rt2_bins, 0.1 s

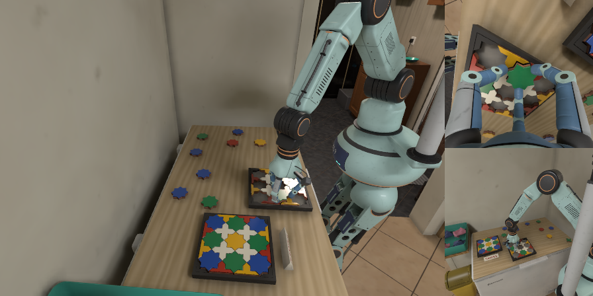R 380 307 52, 0 0 -100, 100 -2 0, 46, tips 0 -30 147, 27 16 146, -28 15 146. Base. Camera 517 914 591, 7 -85 -52, -100 -8 -1

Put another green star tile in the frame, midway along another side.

0 128 128 128 128 128 128 167 128 126 128 130 129 128 126 129 128 128 128 128
